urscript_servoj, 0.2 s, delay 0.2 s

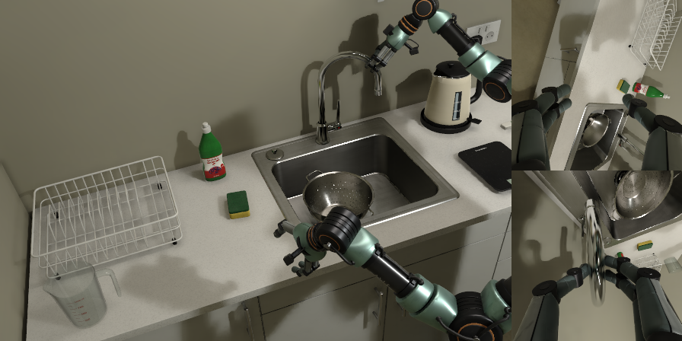R joints 51 35 74 48 -93 -111, 696 -431 1226, 60 24 -76, -31 95 6, 16, tips 0 -17 145, 12 17 146, -12 16 146. L joints 29 23 96 36 -85 163, 664 306 1111, 61 -24 -75, 69 -31 66, 74, tips 0 47 145, 12 -45 146, -12 -45 147. Torso joints 825. Camera 276 1029 2021, 41 -66 -62, -88 -45 -10
servoj([0.8987, 0.6104, 1.2989, 0.8314, -1.6147, -1.9288]) # right
rq_move(222) # right
set_thumb([0.000, -0.017, 0.145]) # right
set_index([0.012, 0.017, 0.146]) # right
set_middle([-0.012, 0.016, 0.146]) # right
servoj([0.5146, 0.3989, 1.6704, 0.6327, -1.4845, 2.8412]) # left
rq_move(105) # left
set_thumb([0.000, 0.047, 0.145]) # left
set_index([0.012, -0.045, 0.146]) # left
set_middle([-0.012, -0.045, 0.147]) # left
set_torso([0.825])

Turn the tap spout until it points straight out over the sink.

servoj([0.8807, 0.6071, 1.3387, 0.8171, -1.6172, -1.8836]) # right
rq_move(255) # right
set_thumb([0.000, -0.005, 0.141]) # right
set_index([0.012, 0.007, 0.143]) # right
set_middle([-0.012, 0.008, 0.144]) # right
servoj([0.5127, 0.4009, 1.6743, 0.6347, -1.4849, 2.8430]) # left
rq_move(104) # left
